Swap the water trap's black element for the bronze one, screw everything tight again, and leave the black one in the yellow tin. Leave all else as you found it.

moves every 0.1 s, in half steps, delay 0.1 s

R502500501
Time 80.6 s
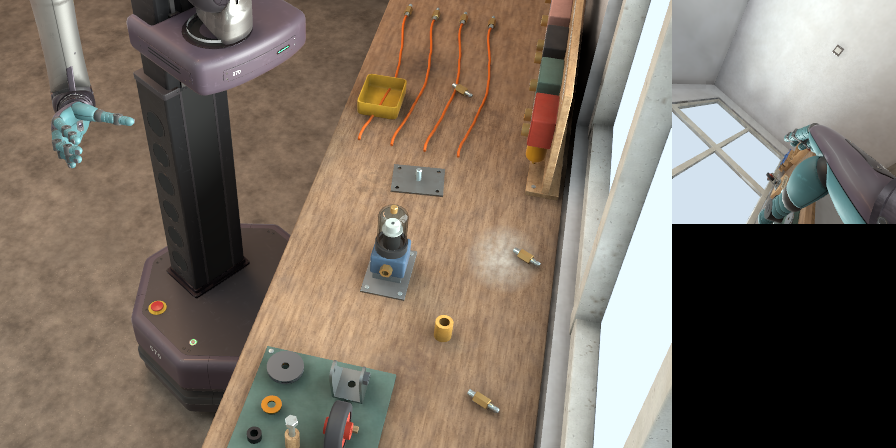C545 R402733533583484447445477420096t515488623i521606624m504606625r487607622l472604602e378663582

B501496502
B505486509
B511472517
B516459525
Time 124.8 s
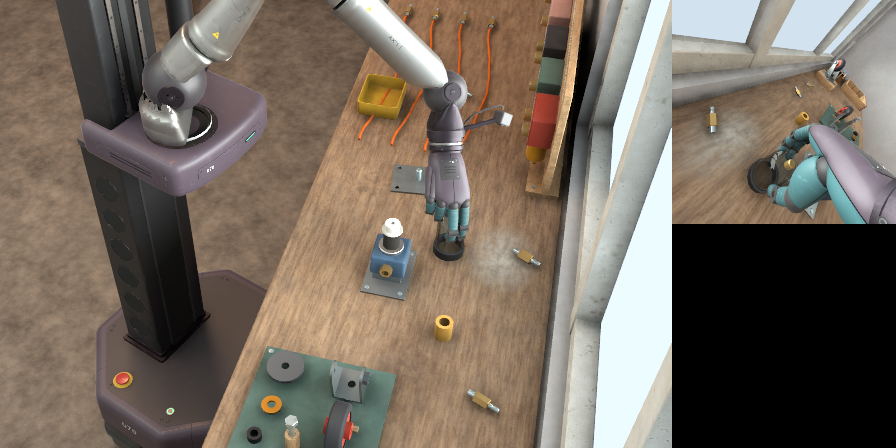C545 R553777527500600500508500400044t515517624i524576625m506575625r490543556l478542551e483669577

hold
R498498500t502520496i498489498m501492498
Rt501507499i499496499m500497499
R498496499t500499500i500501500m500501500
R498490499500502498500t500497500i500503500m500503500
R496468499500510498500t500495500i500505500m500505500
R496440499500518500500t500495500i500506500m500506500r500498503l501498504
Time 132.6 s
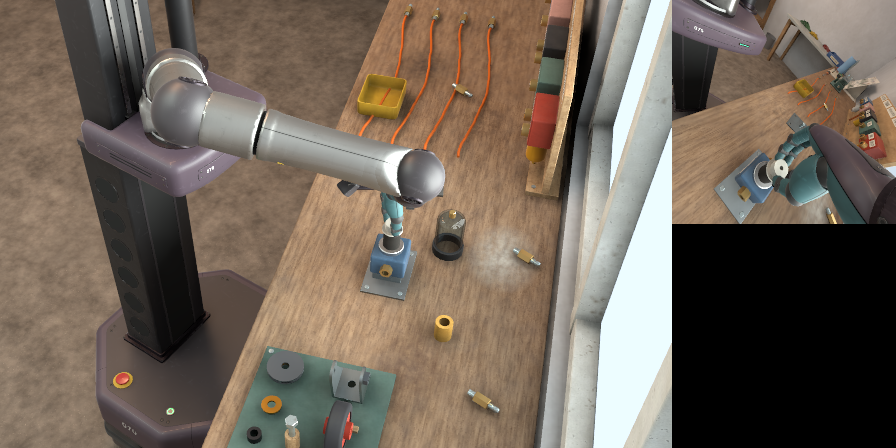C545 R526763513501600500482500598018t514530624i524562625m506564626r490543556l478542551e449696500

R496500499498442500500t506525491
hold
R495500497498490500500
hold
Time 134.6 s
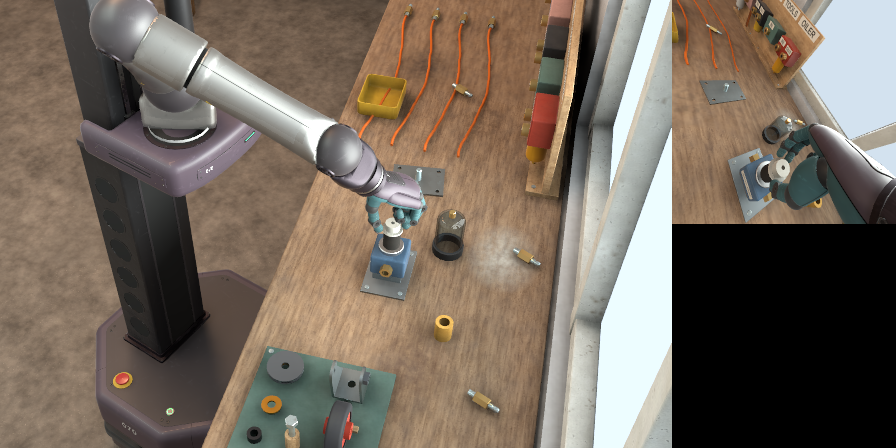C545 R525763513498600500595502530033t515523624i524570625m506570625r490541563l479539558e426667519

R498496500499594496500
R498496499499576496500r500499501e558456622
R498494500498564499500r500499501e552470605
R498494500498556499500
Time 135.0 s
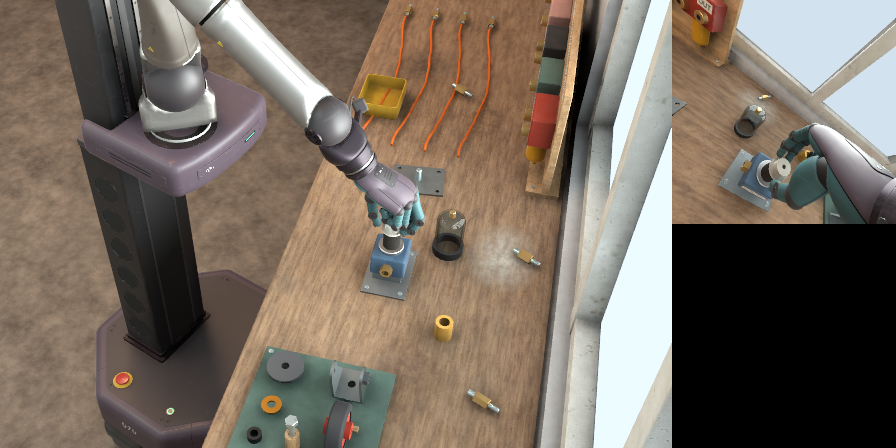C545 R525764513499600501594501465033t515523624i524570625m506570625r490541566l478539559e439653548

R498494500500552500500
R498496500500550498500e544492578
R498496500500550500500
R498498500500550500500
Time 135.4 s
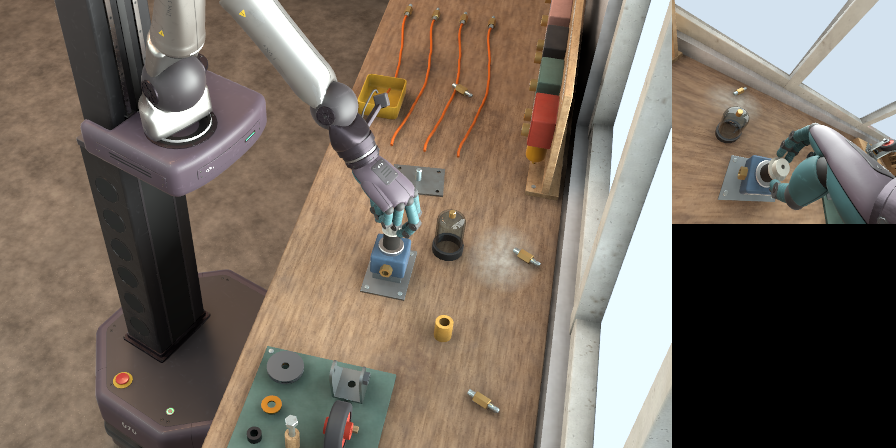C545 R525763513499600501579501439033t515523624i524570625m506570625r490540566l478539559e446651561

R500496500500550500500
R498498500500562500500
R500498500500582500500
R500498500500604498500
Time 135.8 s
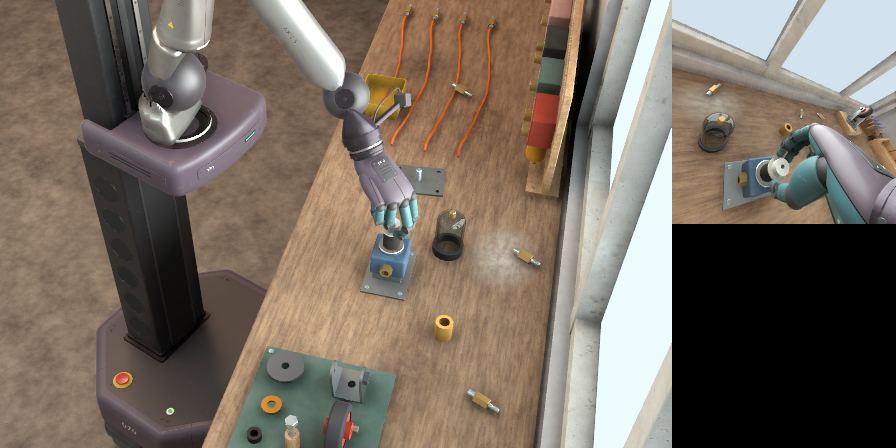C545 R525763513499600501560501420033t515523624i524570625m506570625r490540566l478539559e451652568

R500498500498624499500
R500498500498636500500
R499500502500644500500
R499502502500648500500
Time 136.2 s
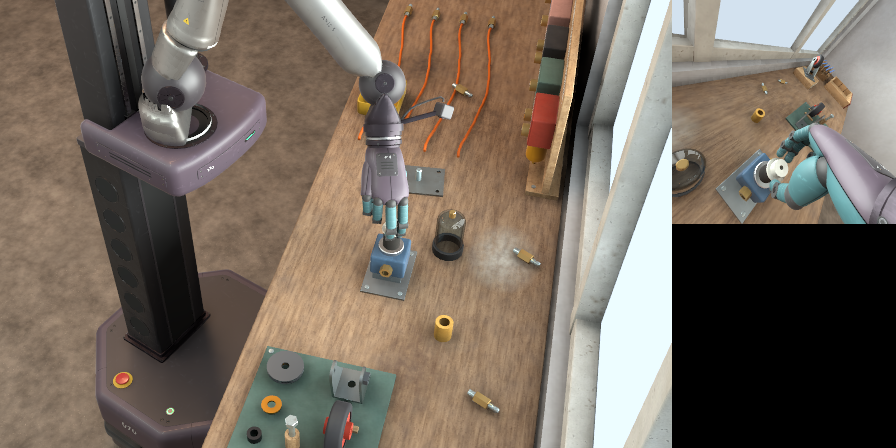C545 R525762513501600500487500401033t515523624i524570625m506570625r490540566l478539559e468658578

R497502503502650500500
R499502502502650501500e603578467
R498502500504650501500
R498504500504638501500
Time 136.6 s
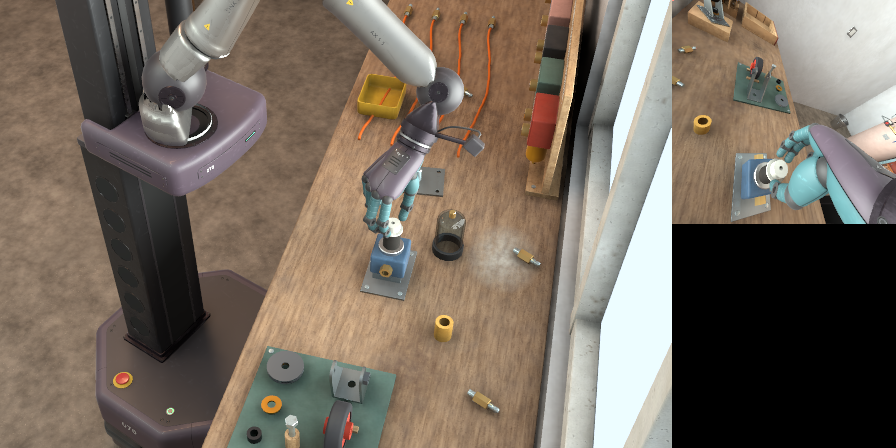C545 R525762513501600498415500447033t515523624i524570625m506570625r490540566l478539559e485671575

R498504500504610499500
R498502500504576499500
R499500502504540499500
R498500500
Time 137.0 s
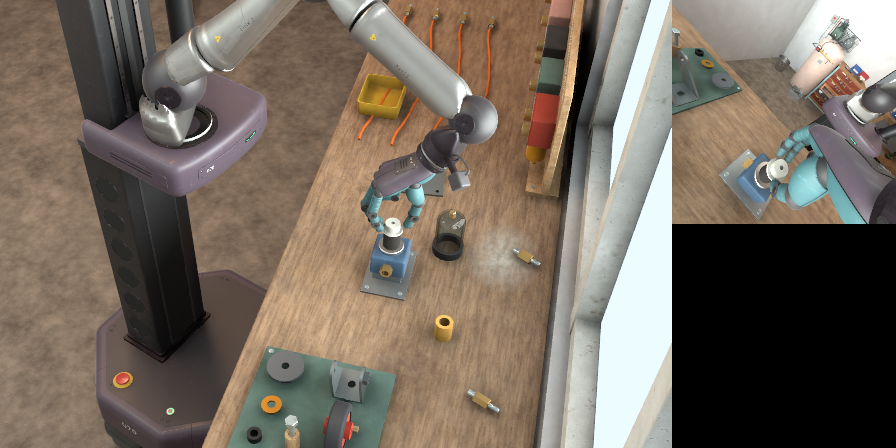C545 R526763513500600499400500503033t515523624i524570625m506570625r490540566l478539559e491677569

R496500501502504500500
hold
hold
R498500499501496498500t500509500i500491500m500495500
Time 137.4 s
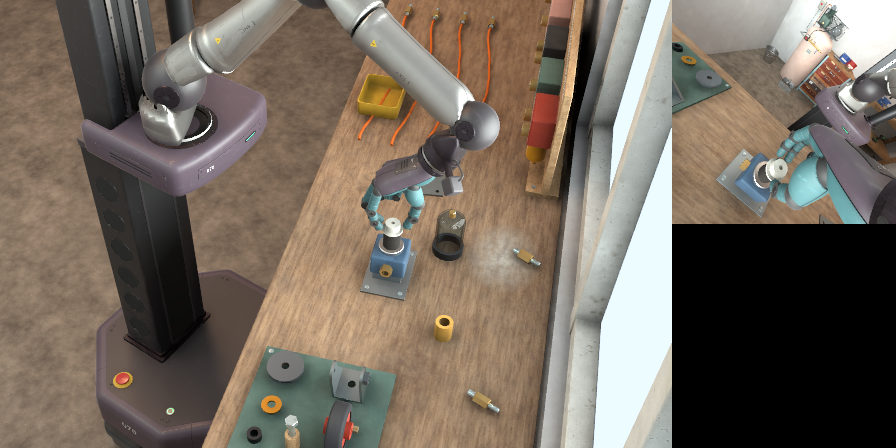C545 R526763513500600500400500510033t515523624i524570625m506570625r490540566l478539559e492678567

R498500499500490500500t500510500i500490500
R498500499500478500500t500504500i500495500m500495500
R498500500500460500500t500499500i500501500m500495500
R498500500500424498500t501506498i499496499m500497499
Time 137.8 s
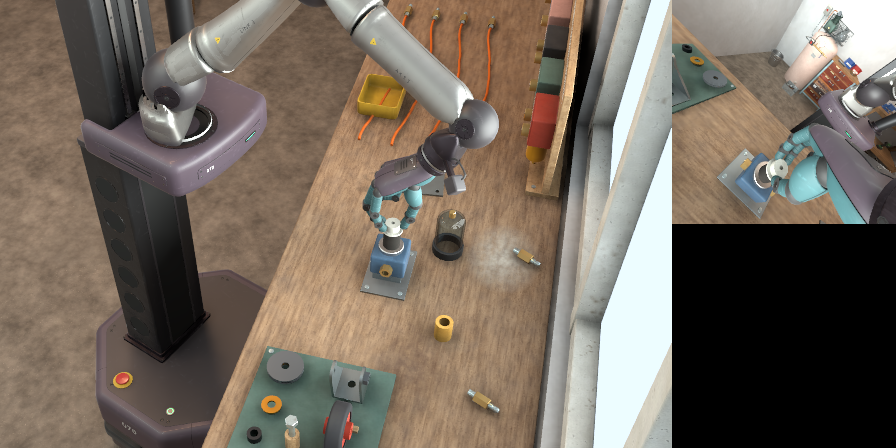C545 R526763513500600500400500502022t515528625i524564626m506566625r490540566l478539559e492678568

R498498500500390498500t502520494i498489497m500491496r500500498l501501498
R498498500500364500500t503531488i497483494m500485493r500500497
R498498500500354500500t504533486i497482493m500483492l501501497
R498498500500350500500i498482494m499482492r500500497
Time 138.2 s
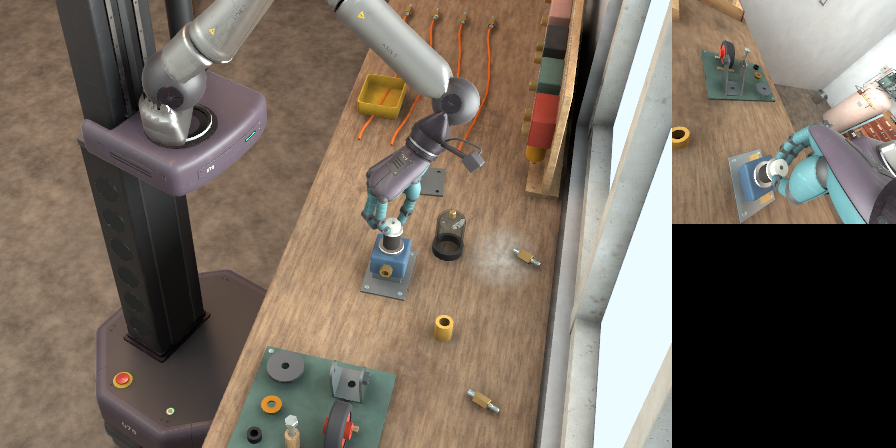C545 R525763513500600500418501443019t514531624i523563625m506566626r490540564l479540558e485670575

R498498500500350500500r500500497l500500498
R499498502500350498500l500500498
R499498502500354498500t506531487r500500497l500500498
R499498502500366498500t506529488i496485494m501485493l500501498
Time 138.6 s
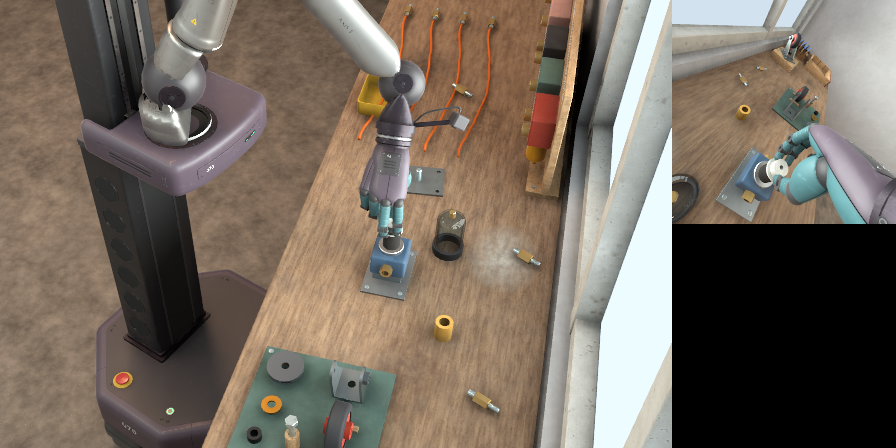C545 R525763513499600501492501400017t513531624i525562625m505565626r490540561l479540555e467658578

R499498504500380498500t506526490i496486495m501486494r500501497l500501498
R499498504500400498500t505524491i497486495m501487494l500501498
R499498504500418498500t505523491i497486495m500487494r500501498l500501498
R499500502500434500500t505522492r500501498
